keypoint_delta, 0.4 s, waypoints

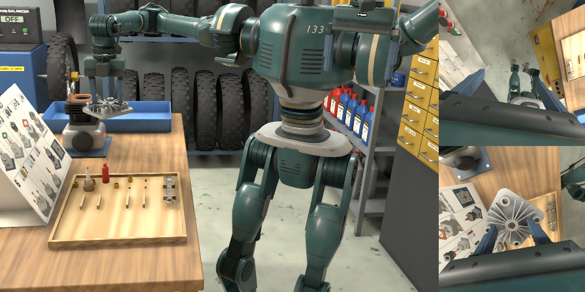R -313 366 1292, 0 100 0, 100 0 4, 63. L 283 178 914, 0 100 0, -86 0 51, 110. Base. Camera 617, 1 36 93, 100 -3 0

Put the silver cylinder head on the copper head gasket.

R450470579497500523503500481 L500500500 B500500500
